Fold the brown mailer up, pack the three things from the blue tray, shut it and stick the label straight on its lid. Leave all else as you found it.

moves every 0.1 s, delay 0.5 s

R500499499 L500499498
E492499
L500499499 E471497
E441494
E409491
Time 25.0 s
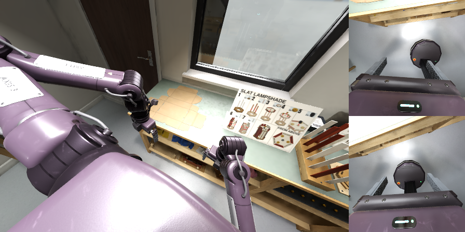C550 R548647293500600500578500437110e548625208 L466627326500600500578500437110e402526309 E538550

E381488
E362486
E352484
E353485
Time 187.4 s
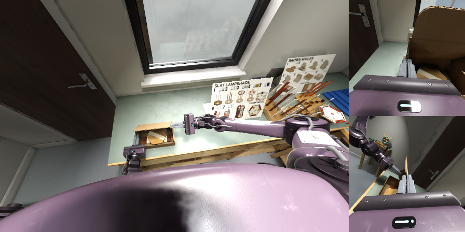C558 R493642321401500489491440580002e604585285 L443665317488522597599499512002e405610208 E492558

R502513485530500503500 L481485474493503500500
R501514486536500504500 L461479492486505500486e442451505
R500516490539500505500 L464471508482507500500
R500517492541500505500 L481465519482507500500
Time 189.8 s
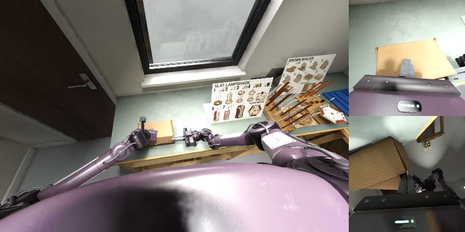C558 R494671313401500489511478403002e585600288 L465665325509579561599500486000e393604233 E492558

hold
L500500499
L499500499
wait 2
R500501498500500499515
R500501498500500499506
hold
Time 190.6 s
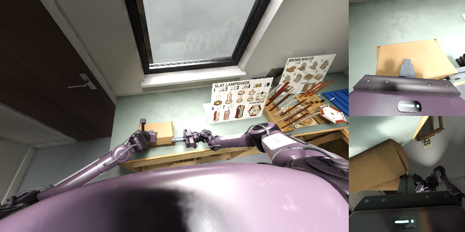C558 R494672312401499489511471405002e585601287 L464667324509579561599500486000e393604233 E492558

hold
hold
hold
hold
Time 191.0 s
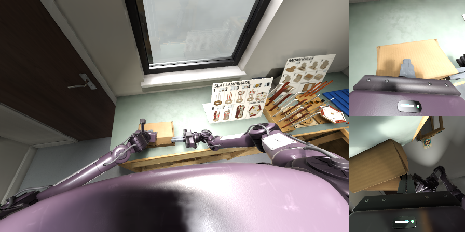C558 R494672312401499489510472405002e585601287 L464667324509579561599500486000e392604233 E492558

R508498499
R521498500
R536491500499500500500 L502502498
R546481500 L503506499
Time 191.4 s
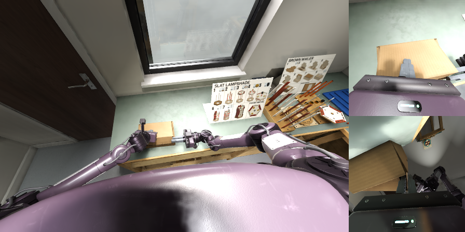C558 R495672312401500489510471405006e585601287 L464667324509579561599500486000e393604233 E492558

R540469508491506500500 L503510497
R524462520480514499500 L502512495
R514455530474518499500 L501513494
R512450535473519499536 L499514495
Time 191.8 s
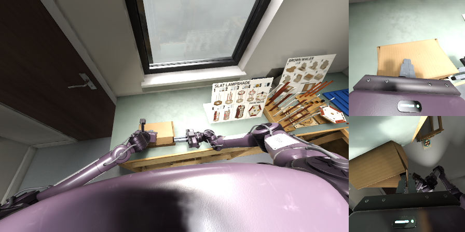C558 R501672312401500489510471405006e588600287 L464667324509579561599500486000e393604233 E492558

R513449536473519498500 L499514495
R514449536473519498500 L500513496
R514451534473519498500 L500510497
R514453533473520498500 L500508497
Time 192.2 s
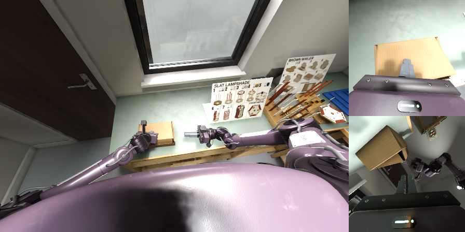C558 R515658318400501503497452412006e602588284 L465670324509579561599500486000e393605233 E492558

R511462527474520501500
R507474520476521504500
R505482515477523506500 L499489498e495496502
R505486512477524506500 L497471498
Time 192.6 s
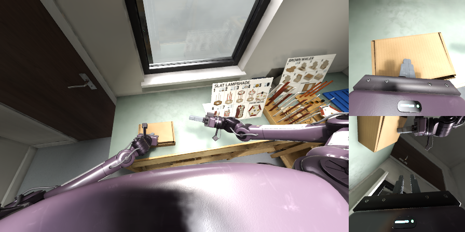C558 R521636335405510530474421444025e618569277 L465676323509579561599500486000e394606233 E492558

R504488511477524506500 L495467500499507500500
R504490509477524507500 L494478498498518501500
R504491508477524507500 L492487497497525501500
R504492508477524507500 L492492497497528501500
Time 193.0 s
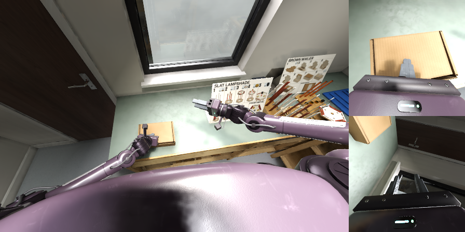C558 R526621346418524552466407489042e624558267 L465677323509579561599500486000e395606233 E492558

R503492508477524507500 L491494496496530501500
R503492507477523507500e494496518 L490494495496531501500
R504494504484516504500 L489494494496531501500
R502497501494507501500 L489494494496530501500
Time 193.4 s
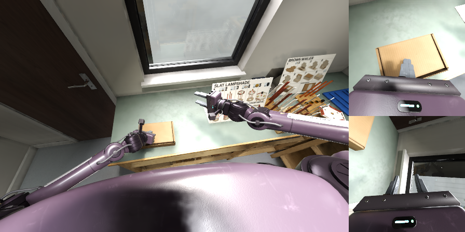C558 R528617351437538568480408533042e626555264 L463665322518580557595501469000e389601232 E492558

L489493494496530501500
L489493494496531501500
L488493494496531501500
L487494494496530501500
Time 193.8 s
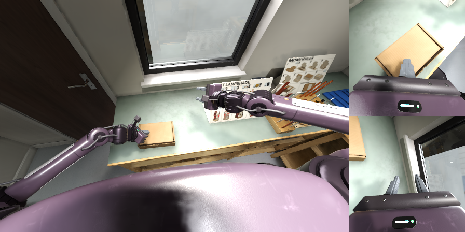C558 R530613355456556570506424564042e625553267 L459662321539583540571500430000e383594235 E492558

L491495496497521501500
L496497498
hold
L500499498500500500500
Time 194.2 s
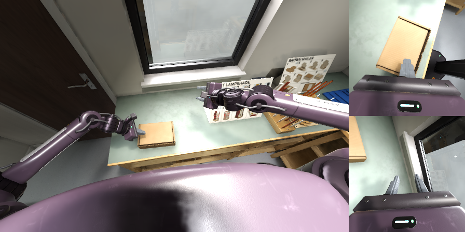C558 R531613355459558570508425566042e625553269 L454660318550586514533496406000e382589244 E492558

hold
hold
hold
L500501500
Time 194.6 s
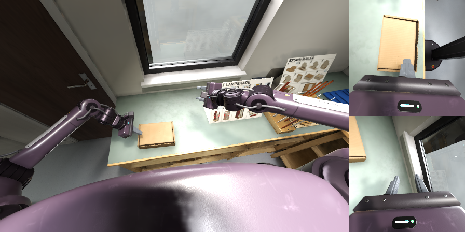C558 R531613355459558570508426566042e624553268 L451658317550586498509493401000e384588252 E492558

R500500499
hold
hold
hold
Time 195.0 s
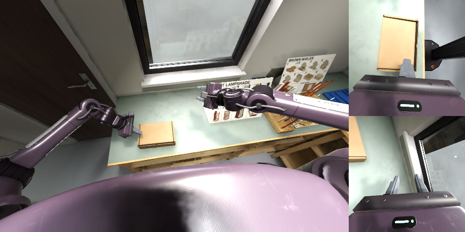C558 R531613355459558570508425566042e625553269 L451658317550586498509493401000e384588253 E492558

hold
B500497500
B499493501
B499489502
B498485503
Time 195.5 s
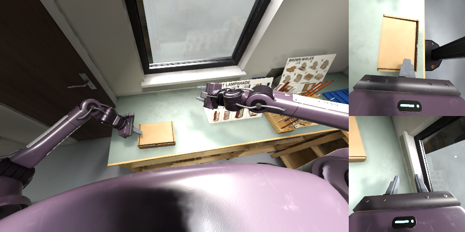C558 R531613355459558570508425566042e624553269 L451659317550586498509493401000e384588253 E492558

B498480503
B498476504
B498473505
B497469505
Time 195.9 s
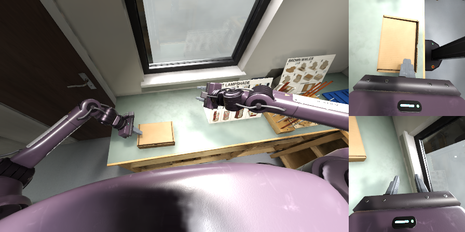C558 R531613355459558570508425566042e625553269 L451659317551586498509493401000e384588253 E492558

B496465506
B496462506
B496458507
B496455507
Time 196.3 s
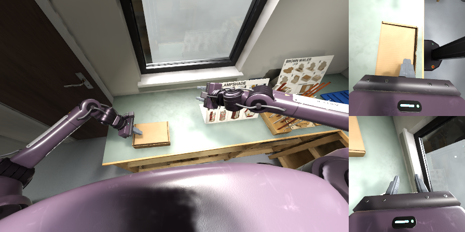C558 R531613355459558570508425566042e624553269 L451659317551586498509493401000e383588253 E492558

B495452508
B495449509
B495446509
B495444509
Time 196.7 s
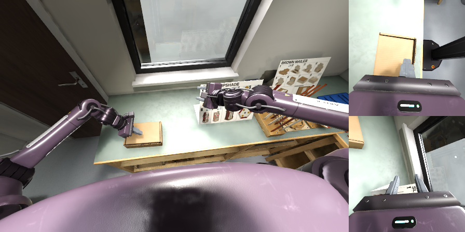C558 R531613355459558570508425566042e623553269 L451659317551586498509493401000e382588253 E492558

B494442510
B494440510
B494438510
B494437510
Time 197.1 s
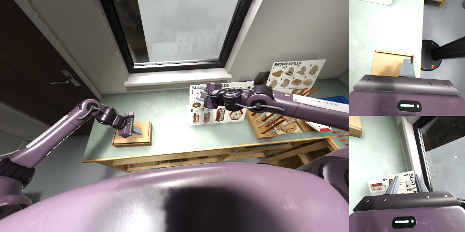C558 R531613355459558570508425566042e622553268 L451659317551586498509493401000e381588253 E492558

B494436511
B494435511
B494434511
B494434511
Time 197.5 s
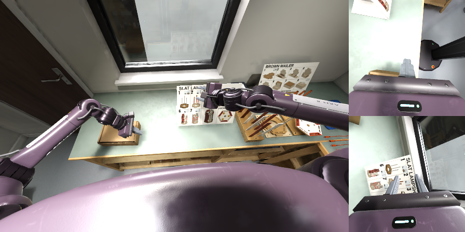C558 R531613355459558570508425566042e622553268 L451659317551586498509493401000e381588253 E492558

B494433511
B494433511
B494434511
B494435511
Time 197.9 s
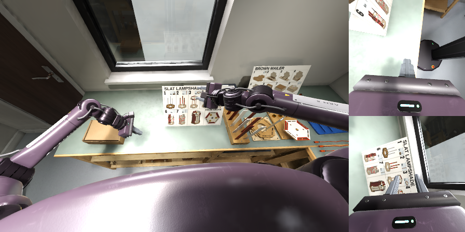C558 R531613355459558570508425566042e621553268 L451659317550586498509493401000e380588253 E492558

B494436511
B494437511
B494439510
B494441510
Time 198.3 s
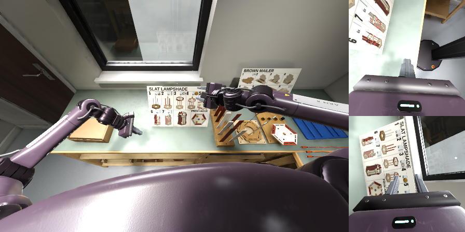C558 R531613355459558570508425566042e621553268 L451659317550586498509493401000e380588253 E492558

B495442510
B495445509
B495447509
B495450508
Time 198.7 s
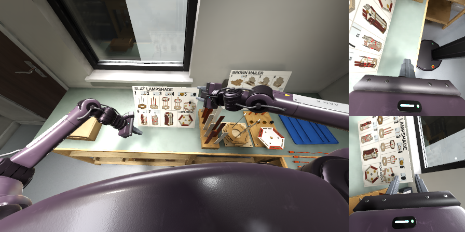C558 R531613355458558570508425566042e621553268 L451659317550586498509493401000e380588253 E492558

B495453508
B496456507
B496459507
B496463506
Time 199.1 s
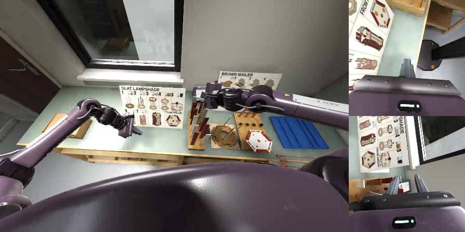C558 R530613355458558570508425566042e621553268 L451659317550586498509493401000e381588253 E492558

B497466506
B497470505
B497473505
B498477504
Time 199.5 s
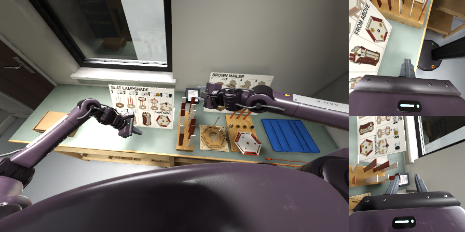C558 R530613355458558570508425566042e622553269 L451659317550586498509493401000e381588253 E492558

B498482503
B498486502
B499490502
B500494501
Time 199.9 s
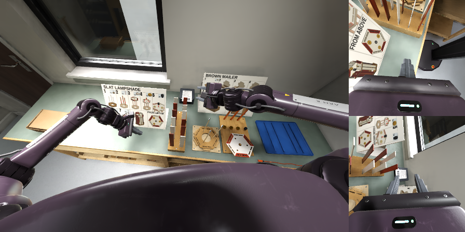C558 R530613355458558570508425566042e623553269 L451659317550586498509493401000e382588253 E492558

hold
hold
hold
hold
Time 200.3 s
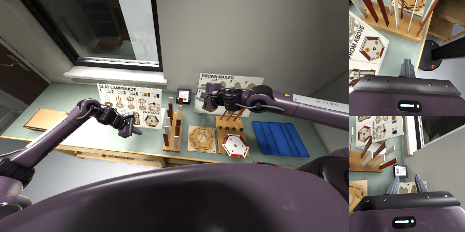C558 R530613355458558570508425566042e623553269 L450659317550586498509493401000e383588253 E492558

R500499498
hold
hold
hold
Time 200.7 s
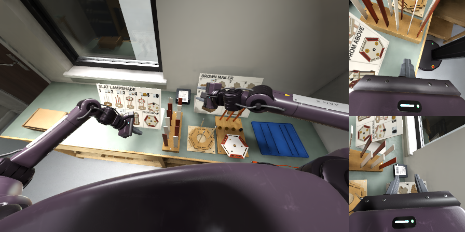C558 R531613355458558570508425566042e624553269 L451659317550586498509493401000e384588253 E492558

R496502520
R493504541500499501500
R492505550499498501500
R492506550499499501500
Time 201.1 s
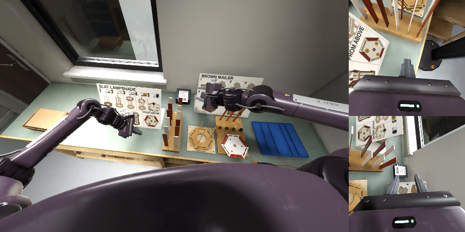C558 R530613355459558570508425566042e624553269 L451659317550586498509493401000e384588253 E492558

R492507548499499502500
R493511543e476506531
R496525529e479509524
R498539515e483516516
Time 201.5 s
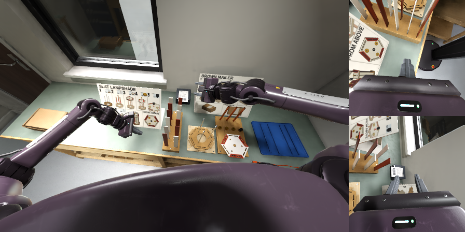C558 R529615367457558570508426566042e621554276 L451659317550586498509493401000e384588253 E492558

R501549504500500500500e485521511
R501550500e485522509
R501552498e484521509
R501551498
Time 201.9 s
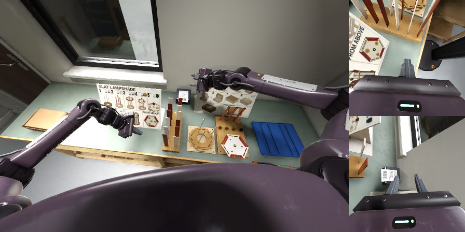C558 R525622388455558568508427568042e611558291 L451659317550586498509493401000e384588252 E492558

R500548498
R500545498
R501538498
R501530498
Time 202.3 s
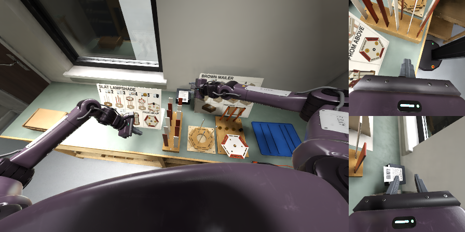C558 R525641390455558568508427568042e606565294 L451659317550586498509493401000e384588252 E492558

R500516498
R500505498
hold
hold
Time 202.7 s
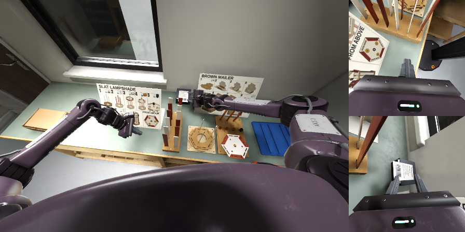C558 R525662390455558568508427568042e599575297 L451658317550586498509493401000e384588252 E492558

hold
hold
R501498499
hold
hold
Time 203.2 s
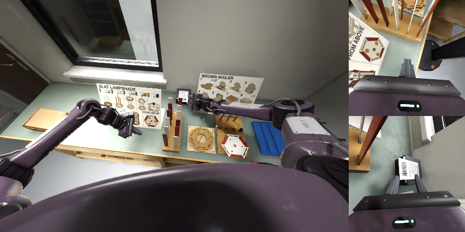C558 R525668390455558568508427568042e595580297 L451659317550586498509493401000e384588252 E492558

hold
R497509500
R493517502
R493515504
R495507507
R497504506
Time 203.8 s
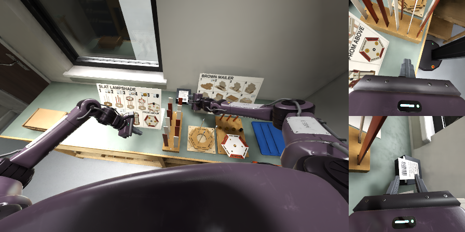C558 R525668390455558568508427568042e595580297 L451659317550586498509493401000e384588252 E492558

R498502505500500500460
R499501502500500500460
R500500500500500500460
hold
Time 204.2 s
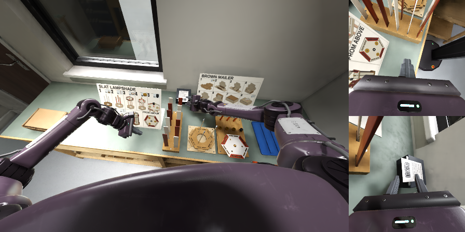C558 R523674392455558568508427568042e591583298 L451659317550586498509493401000e384588252 E492558

R500498499500500500465
R501497501
hold
hold
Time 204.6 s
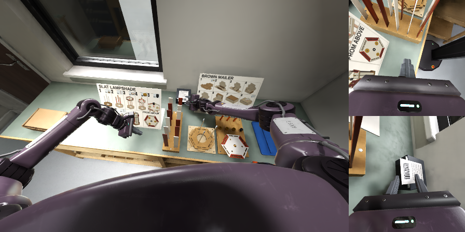C558 R522675394455558568508427568042e587585299 L451659317550586498509493401000e384588252 E492558

hold
hold
hold
hold
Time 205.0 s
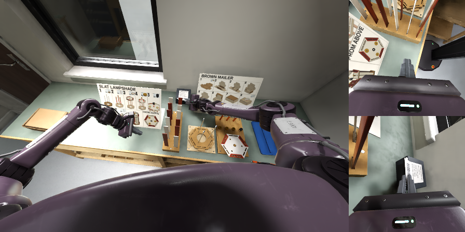C558 R522674394455557568508427567003e588585300 L451658317550586499509493401000e384588254 E492558

hold
R501499498e500495503
R501494495
R500490491
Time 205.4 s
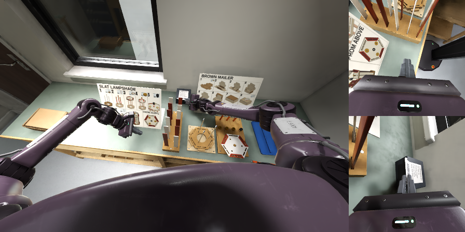C558 R522674394455557569508426567003e588585300 L451659318551586498509493401000e384588254 E492558

R499485487
R500475489
R500470494
R500467499
R500466501
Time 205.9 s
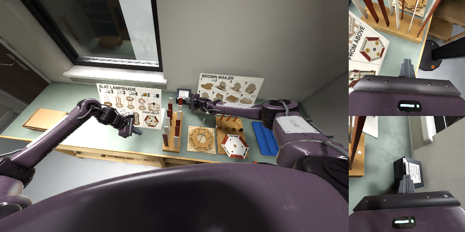C558 R522672393455557569509426567000e589583299 L451659317551586498509493401000e384588252 E492558

R500477501
hold
hold
hold
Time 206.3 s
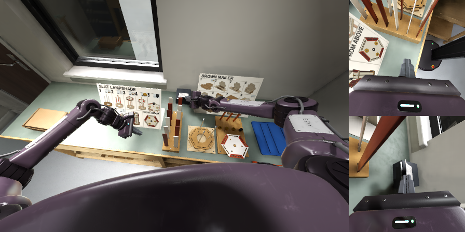C558 R522661390455558568508427568000e596577299 L451658317550586499509493401000e384588253 E492558

R500475499503499500500e505488501
R500451499505498500500
R499442496507498500500
R498444491509497500500
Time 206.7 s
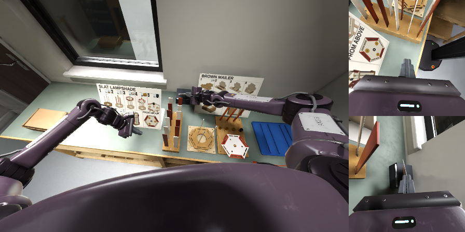C558 R522654390455558568508427568000e600573297 L451659317550586498509493401000e384588252 E492558

R497445485513496500500
R495449477516495501500
R490460466518494501500e516494482
R486473457518494500500e511500485
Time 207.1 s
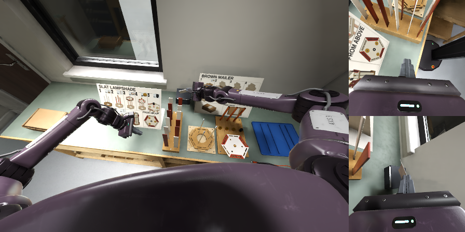C558 R522640390454554570507424564000e603568296 L451659317550586498509493401000e384588252 E492558

R482486451518494500500e507508488
R481495448518494501500e501515493
R481499447517494501500e497518497
R480500446516495501500
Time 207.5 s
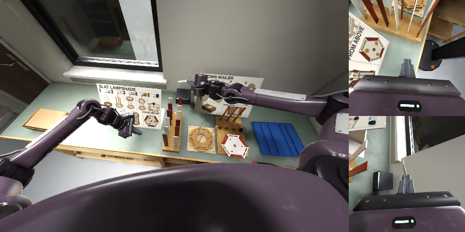C558 R520617382449539577504412547000e612562288 L451659317551586498509493401000e384588252 E492558

R480501446516495501500
R483501450515495500500
R490500468510497500500
R496501488
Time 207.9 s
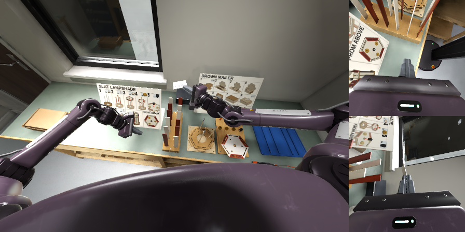C558 R512612361442519579500403523000e616564282 L451659317550586498509493401000e384588253 E492558

hold
hold
hold
hold
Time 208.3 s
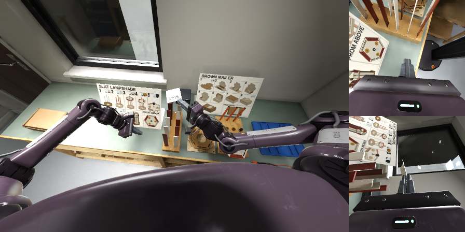C558 R504612340436502577499400502000e614573282 L451659317550586498509493401000e384588253 E492558

hold
R500500497
hold
hold
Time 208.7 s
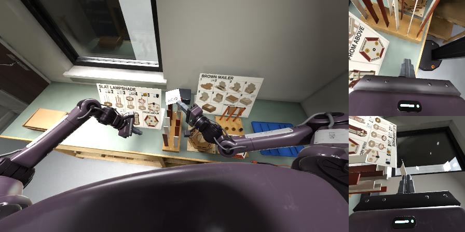C558 R504612339436500577500400500000e613575282 L451659317550586498509493401000e384588253 E492558

hold
B500501500
B500504499
B501508498
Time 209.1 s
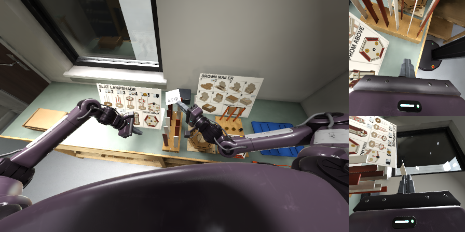C558 R504612339436500577500400500000e613575282 L451659317550586498509493401000e384588253 E492558

B501512498
B501516498
B502520497
B502524495
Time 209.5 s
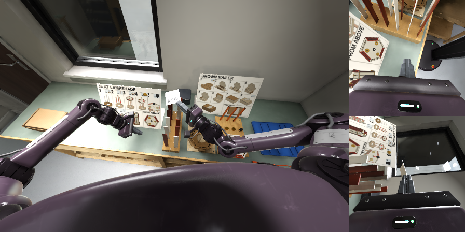C558 R504612339436500577500400500000e612575282 L451659317550586498509493401000e384588253 E492558

B502528495
B503531494
B503534494
B503538493
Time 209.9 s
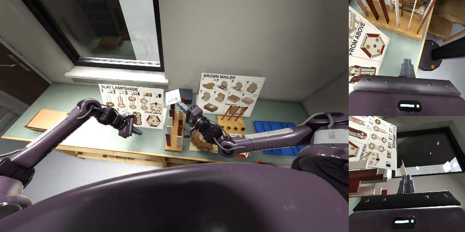C558 R504613339436500577500400500000e613575282 L451659317550586498509493401000e384588253 E492558

B504542493
B504545492
B504548491
B505551491
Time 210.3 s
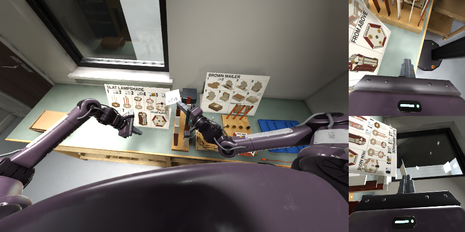C558 R504612339436500577500400500000e614575282 L451659317550586498509493401000e385588253 E492558

B505553491
B505555490
B505558489
B506560489
